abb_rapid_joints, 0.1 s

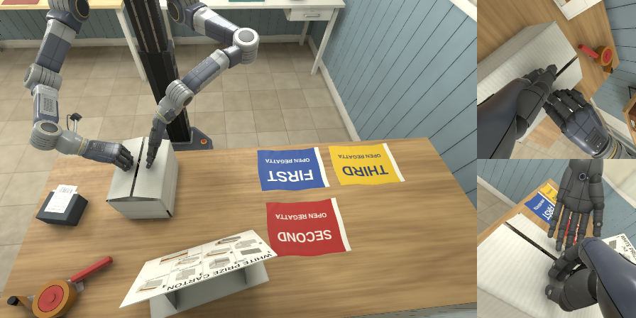R joints 15 65 -59 45 98 -75 -74, 594 -14 1023, 0 22 -98, 0 98 22, 12, tips 15 34 124, 21 60 126, 4 62 126, -13 60 121, -28 62 109. L joints 45 81 -98 88 101 -33 121, 582 36 1116, 22 -97 -11, -41 -19 89, 30, tips 56 -104 74, 27 -143 97, 5 -154 102, -18 -141 102, -40 -124 84. Torso joints 696. Base. Camera 1059 351 1745, -54 6 -84, 6 100 3
T_ROB_R: MoveAbsJ [15.1,65.0,-58.8,44.7,97.9,-74.6,-74.4], vmax, fine, tool0;
T_ROB_R: g_MoveTo 11.6;
T_ROB_R: Set_thumb [15.1,34.0,124.1];
T_ROB_R: Set_index [21.0,59.6,125.6];
T_ROB_R: Set_middle [3.8,61.7,125.8];
T_ROB_R: Set_ring [-12.9,59.7,121.4];
T_ROB_R: Set_little [-27.5,62.3,109.1];
T_ROB_L: MoveAbsJ [45.0,81.4,-97.8,88.1,100.8,-32.9,121.1], vmax, fine, tool0;
T_ROB_L: g_MoveTo 29.9;
T_ROB_L: Set_thumb [55.6,-103.7,73.8];
T_ROB_L: Set_index [26.5,-143.4,97.2];
T_ROB_L: Set_middle [5.0,-153.8,101.7];
T_ROB_L: Set_ring [-17.8,-140.7,101.6];
T_ROB_L: Set_little [-40.1,-124.2,83.9];
Set_torso [695.7];
Set_base [0.0,0.0,0.0];

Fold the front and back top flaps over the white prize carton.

T_ROB_R: MoveAbsJ [14.8,64.9,-58.8,44.3,98.0,-74.5,-74.6], vmax, fine, tool0;
T_ROB_R: g_MoveTo 16.3;
T_ROB_R: Set_thumb [14.9,34.0,125.0];
T_ROB_R: Set_index [21.0,63.2,126.4];
T_ROB_R: Set_middle [3.3,67.5,127.9];
T_ROB_R: Set_ring [-13.0,59.8,121.4];
T_ROB_R: Set_little [-27.6,62.2,109.1];
T_ROB_L: MoveAbsJ [45.0,79.9,-97.1,87.3,102.3,-33.4,119.0], vmax, fine, tool0;
T_ROB_L: g_MoveTo 29.6;
T_ROB_L: Set_thumb [55.6,-103.7,73.7];
T_ROB_L: Set_index [26.5,-143.0,97.1];
T_ROB_L: Set_middle [4.2,-153.6,101.9];
T_ROB_L: Set_ring [-20.9,-140.6,102.2];
T_ROB_L: Set_little [-40.3,-123.8,83.9];
Set_base [0.1,0.0,0.0];
